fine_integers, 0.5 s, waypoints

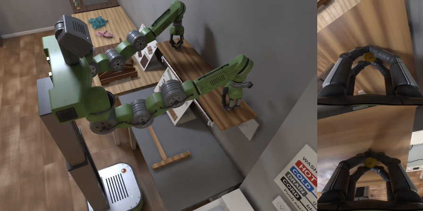R 688 -300 1330, 3 -1 -100, -15 -99 0, 0, tips 19 -6 145, 18 6 146, -18 7 145, -18 -5 145. L 688 300 1329, 3 0 -100, 87 -49 3, 0, tips 20 3 145, 18 -6 146, -18 -3 145, -18 6 146. Base. Camera 67 -849 2144, 27 62 -74, 92 -39 0
68754,-29953,132956,31297,-2351,538,0,1930,-620,14534,1842,585,14562,-1842,690,14467,-1842,-519,14512,68825,29955,132880,26973,15830,492,0,1980,317,14451,1842,-601,14577,-1842,-338,14468,-1842,550,14564,0,0,0

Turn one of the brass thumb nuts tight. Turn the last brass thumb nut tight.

68841,-29959,133111,30632,-7242,622,20,1873,522,13963,1942,-1224,13659,-1742,-711,13866,-1742,1073,13713,68839,29994,132994,29124,11561,544,0,1864,-510,14022,1842,1217,13652,-1842,1102,13687,-1842,-1123,13656,-5,-4,-3
